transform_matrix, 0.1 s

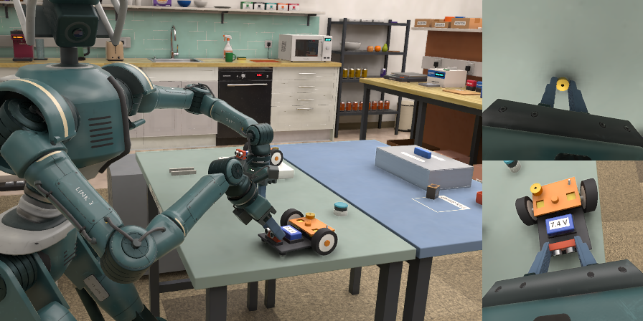R 492 81 53, 48 42 -77, 65 -76 -1, 45. L 405 345 17, -1 0 -100, -80 60 0, 22. Base. Camera 640 -1035 535, -20 94 -27, 98 21 3
right matrix: 0.590 0.653 0.475 0.492 0.498 -0.757 0.423 0.081 0.636 -0.013 -0.772 0.053; gripper: 0.045
left matrix: -0.605 -0.796 -0.009 0.405 -0.796 0.605 -0.004 0.345 0.008 0.005 -1.000 0.017; gripper: 0.022
base: 0.000 0.000 0.000

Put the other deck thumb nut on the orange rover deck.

right gripper: 0.041
left matrix: -0.555 -0.832 -0.009 0.408 -0.832 0.555 -0.004 0.343 0.008 0.005 -1.000 0.036; gripper: 0.017
